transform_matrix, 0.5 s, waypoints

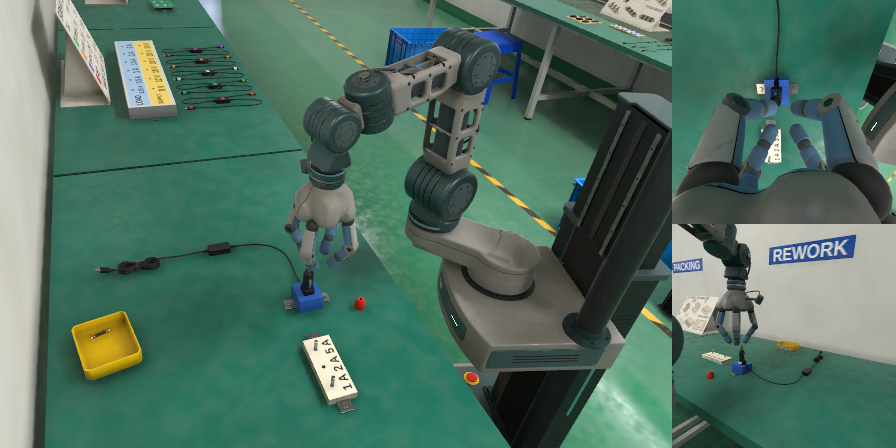R 458 59 924, 0 0 -100, -87 49 0, 31, tips 0 -26 158, 25 0 157, 0 25 158, -25 0 158. Base. Camera 565 812 1543, -14 -80 -58, -99 11 9
matrix: -0.487 -0.873 0.002 0.458 -0.873 0.487 -0.003 0.059 0.001 -0.003 -1.000 0.924; gripper: 0.031; thumb: 0.000 -0.026 0.158; index: 0.025 0.000 0.157; middle: 0.000 0.025 0.158; ring: -0.025 0.000 0.158
base: 0.000 0.000 0.000

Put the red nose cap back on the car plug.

matrix: -0.487 -0.873 0.000 0.375 -0.873 0.487 0.003 0.072 -0.003 0.002 -1.000 0.883; gripper: 0.032; index: 0.026 0.000 0.157; ring: -0.026 0.000 0.158
